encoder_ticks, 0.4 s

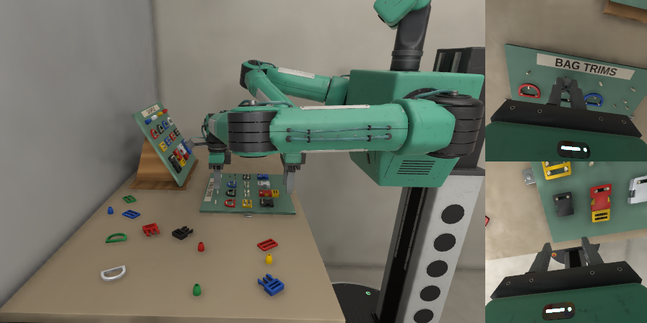R joints 100 15 -106 128 -90 73 -69, 350 1 83, 0 0 -100, 0 -100 0, 57. L joints 88 5 -99 82 89 -80 77, 579 -82 47, 1 1 -100, 0 -100 -1, 16. Torso joints 575. Base. Camera 493 850 453, 0 -95 -33, -100 -1 2
3191,2221,837,3504,1019,2878,1266,57,3053,2109,917,2979,3061,1133,2919,16,575,0,0,2048

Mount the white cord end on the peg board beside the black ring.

3191,2220,837,3502,1019,2878,1266,57,3052,2111,917,2980,3060,1133,2919,0,575,0,0,2048
